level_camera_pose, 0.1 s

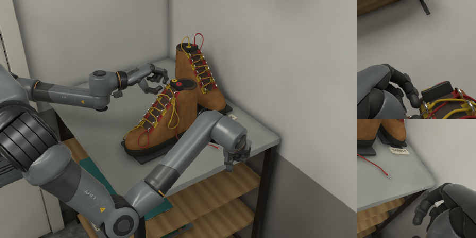R 168 846 948, 0 100 0, 45 0 89, 6, tips 17 30 107, 25 62 109, 6 44 75, -13 40 67. L -47 754 1254, 75 64 14, -54 72 -43, 1, tips 17 -34 108, 25 -59 108, 6 -44 75, -13 -40 67. Base. Camera 951, 0 58 81, 100 0 0
R542711487500600500545500589006t500500500i500500500m500500500r500500500 L488688564575564514446572457001t500500500i500500500m500500500r500500500 B500500500

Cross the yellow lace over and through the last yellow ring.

Ri500501499 L488688564576564512446572457001
